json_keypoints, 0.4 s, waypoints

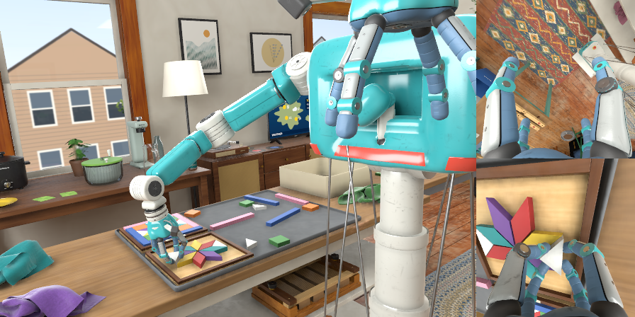R 397 -429 39, -25 2 -97, 66 -73 -18, 26, tips 0 -20 123, 20 0 123, 0 20 123, -22 0 122. L 498 292 448, 0 1 -100, -1 -100 -1, 126, tips 0 73 123, 73 0 123, 0 -73 123, -73 0 123. Base. Camera 804 466 479, -58 -79 -18, -80 60 -7
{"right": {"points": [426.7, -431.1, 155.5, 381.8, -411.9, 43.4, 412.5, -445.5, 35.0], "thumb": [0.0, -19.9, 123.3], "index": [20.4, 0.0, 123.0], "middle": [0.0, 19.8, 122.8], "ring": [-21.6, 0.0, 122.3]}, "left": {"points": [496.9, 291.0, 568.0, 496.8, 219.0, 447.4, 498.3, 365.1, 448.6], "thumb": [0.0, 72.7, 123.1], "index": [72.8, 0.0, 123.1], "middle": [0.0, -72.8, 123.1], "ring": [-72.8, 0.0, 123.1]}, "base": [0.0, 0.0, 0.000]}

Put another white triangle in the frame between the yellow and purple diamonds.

{"right": {"points": [426.5, -431.3, 154.5, 380.9, -411.4, 42.7, 413.1, -446.6, 33.8], "thumb": [0.0, -20.9, 123.3], "index": [22.4, 0.0, 123.0], "middle": [0.0, 21.9, 122.7], "ring": [-22.8, 0.0, 122.2]}, "left": {"points": [496.8, 290.5, 568.1, 496.7, 218.5, 447.4, 498.2, 364.6, 448.7]}}
